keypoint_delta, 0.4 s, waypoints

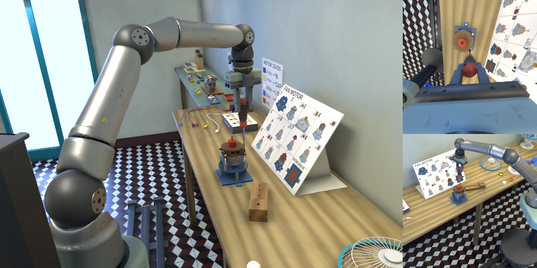R 117 335 1041, 0 100 0, 91 0 40, 31. Base. Camera 610, -2 38 93, 100 7 0

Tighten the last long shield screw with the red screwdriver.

R501503501505500511493500489 B500500500
